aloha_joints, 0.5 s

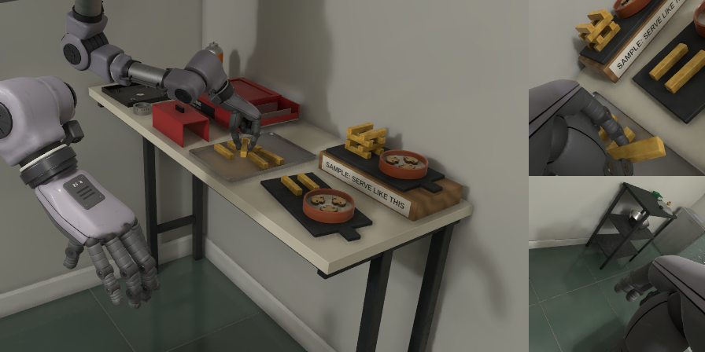R joints 3 27 114 23 -78 11, 491 -382 219, 0 0 -100, 100 0 0, 96, tips 15 -12 123, 26 105 124, 5 106 125, -16 106 122, -40 102 103. L joints -25 10 113 -19 -63 52, 323 380 76, -1 1 -100, -76 -64 0, 3, tips 14 -34 125, 22 -59 126, 5 -44 66, -12 -41 59, -27 -39 54. Torso joints 642. Base. Camera 884 -860 652, -34 83 -44, 92 40 5
[-0.439, 0.180, 1.971, -0.334, -1.092, 0.901, 0.03, 0.014, -0.034, 0.125, 0.022, -0.059, 0.126, 0.005, -0.044, 0.066, -0.012, -0.041, 0.059, -0.027, -0.039, 0.054, 0.060, 0.477, 1.992, 0.401, -1.367, 0.192, 1.00, 0.015, -0.012, 0.123, 0.026, 0.105, 0.124, 0.005, 0.106, 0.125, -0.016, 0.106, 0.122, -0.040, 0.102, 0.103, 0.642, 0.000, 0.000, 0.000]

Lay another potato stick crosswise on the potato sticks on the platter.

[-0.097, 0.279, 1.764, 0.293, -1.021, -0.025, 0.00, 0.016, -0.040, 0.123, 0.021, -0.052, 0.124, 0.005, -0.044, 0.066, -0.011, -0.041, 0.059, -0.027, -0.039, 0.054, 0.062, 0.477, 1.991, 0.401, -1.368, 0.192, 1.00, 0.015, -0.012, 0.123, 0.026, 0.105, 0.124, 0.005, 0.106, 0.125, -0.016, 0.106, 0.122, -0.040, 0.102, 0.103, 0.642, 0.000, 0.000, 0.000]
